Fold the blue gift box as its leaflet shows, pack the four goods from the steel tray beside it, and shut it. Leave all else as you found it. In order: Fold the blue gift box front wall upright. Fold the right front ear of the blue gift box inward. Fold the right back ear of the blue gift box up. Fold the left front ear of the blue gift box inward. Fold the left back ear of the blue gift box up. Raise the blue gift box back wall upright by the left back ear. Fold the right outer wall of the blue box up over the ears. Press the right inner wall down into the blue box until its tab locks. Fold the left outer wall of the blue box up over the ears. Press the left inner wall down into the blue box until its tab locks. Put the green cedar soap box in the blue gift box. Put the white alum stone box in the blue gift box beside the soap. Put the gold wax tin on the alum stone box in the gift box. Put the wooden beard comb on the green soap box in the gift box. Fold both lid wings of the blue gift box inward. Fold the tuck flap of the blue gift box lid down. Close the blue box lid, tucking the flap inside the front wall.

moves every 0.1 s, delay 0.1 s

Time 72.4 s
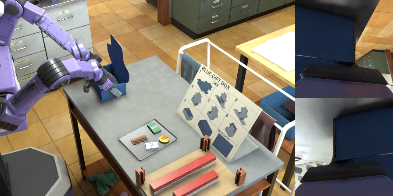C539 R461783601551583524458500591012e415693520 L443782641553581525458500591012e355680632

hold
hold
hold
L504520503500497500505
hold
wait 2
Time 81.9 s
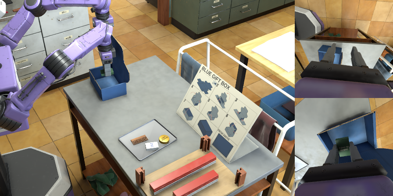C539 R446761619500600499468501595036e413699545 L442748665500600498591501541049e359703678

R495556519e509525518
R499565506501496500500e513524508
R501557500
R501541498
R501523499
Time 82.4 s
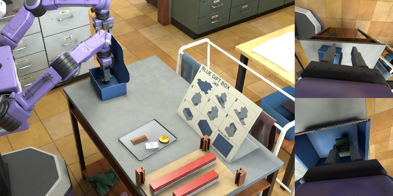C539 R444781626499600500459500591036e417708549 L442748665500600498591501541049e359703678

hold
hold
hold
hold
R500502499500500500516
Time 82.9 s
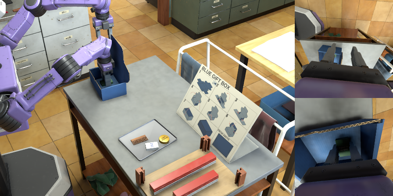C539 R444785626500600500459500591036e417709550 L442748665500600498591501541049e359703678

hold
R500501500
hold
R500488500
R500467501
R499445502
